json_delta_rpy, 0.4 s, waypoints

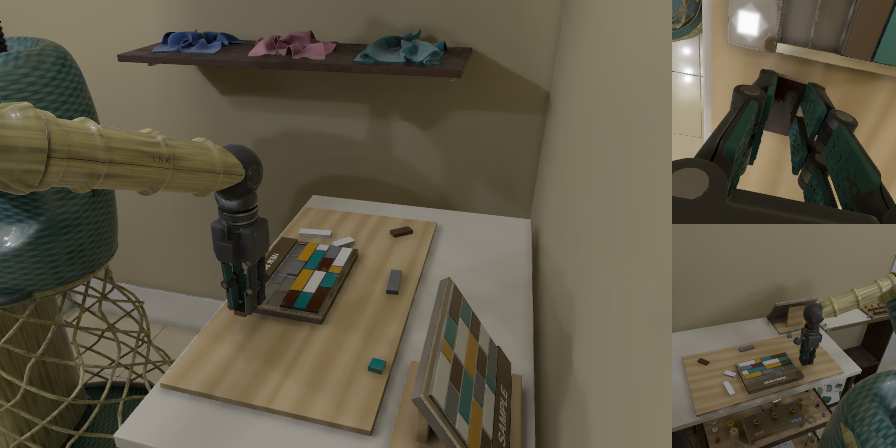R 571 -230 74, -1 -1 -100, 96 -27 -1, 22. Base. Camera 835 -987 617, -12 88 -46, 99 13 -2

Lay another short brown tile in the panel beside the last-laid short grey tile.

{"arm": {"position": {"x": 35.6, "y": 88.0, "z": -0.6}, "rotation": {"roll": 0.6, "pitch": -0.3, "yaw": 4.5}, "grip": 0.16}, "base": {"forward": 0.1, "left": 0.0, "turn_left": 0.0}}
